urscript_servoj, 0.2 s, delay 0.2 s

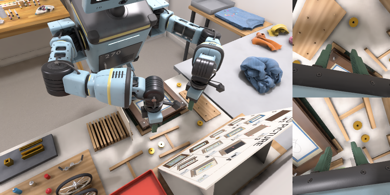R joints 133 19 -103 80 102 -83 -10, 578 -85 89, 0 0 -100, 94 -35 0, 46. L joints 115 25 -75 83 82 -102 81, 581 133 88, 0 1 -100, 42 -91 -1, 46. Torso joints 339. Base. Camera 904 -303 706, -57 33 -75, 52 86 -1
servoj([2.3272, 0.3308, -1.7948, 1.3958, 1.7858, -1.4481, -0.1811]) # right
rq_move(148) # right
servoj([2.0104, 0.4349, -1.3093, 1.4463, 1.4314, -1.7732, 1.4137]) # left
rq_move(149) # left
set_torso([0.339])
set_base([0.000, 0.000, 0.0000])

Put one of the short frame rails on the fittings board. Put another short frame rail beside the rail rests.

servoj([2.4437, 0.4491, -1.8910, 1.7931, 1.8229, -1.3416, 0.7281]) # right
servoj([2.0062, 0.5546, -1.3466, 1.8339, 1.5138, -1.7624, 1.4514]) # left
set_base([0.000, 0.000, -0.0002])
